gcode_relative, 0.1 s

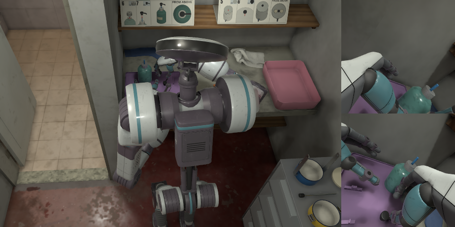R 667 -2 88, 2 4 -100, 51 86 4, 31, tips 22 32 153, 33 83 155, 9 84 155. L 596 115 107, 95 -5 -31, -5 -100 0, 106, tips 21 5 154, 30 -121 155, 6 -121 155. Base. Camera -676 232 1480, 59 -13 -80, -16 -99 4

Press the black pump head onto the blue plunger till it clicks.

T1 G91 G1 X-1.5 Y-2.9 Z-6.3 A0.0 B0.0 C1.0 S31.2
T2 G91 G1 X0.0 Y0.0 Z0.0 A0.0 B0.0 C0.0 S106.2
